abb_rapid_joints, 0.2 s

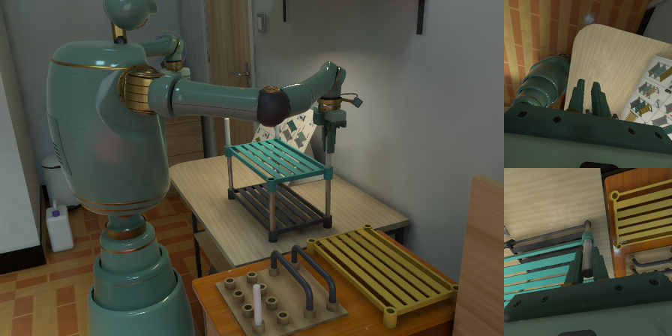R joints 86 44 -76 77 121 -118 75, 560 -318 261, -1 0 -100, -8 -100 0, 15. L joints 100 89 -87 127 133 -117 -17, 342 398 311, 1 0 -100, 100 -8 1, 14. Torso joints 345. Base. Camera -236 -1413 714, 41 84 -35, 89 -46 -5
T_ROB_R: MoveAbsJ [86.3,44.5,-75.6,76.6,121.4,-118.0,75.3], vmax, fine, tool0;
T_ROB_R: g_MoveTo 14.8;
T_ROB_L: MoveAbsJ [100.4,88.8,-86.7,126.8,133.3,-116.8,-17.2], vmax, fine, tool0;
T_ROB_L: g_MoveTo 13.6;
Set_torso [344.6];
Set_base [0.0,0.0,0.0];

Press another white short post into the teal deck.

T_ROB_R: MoveAbsJ [86.2,44.4,-75.6,76.4,121.3,-118.0,75.2], vmax, fine, tool0;
T_ROB_R: g_MoveTo 0.0;
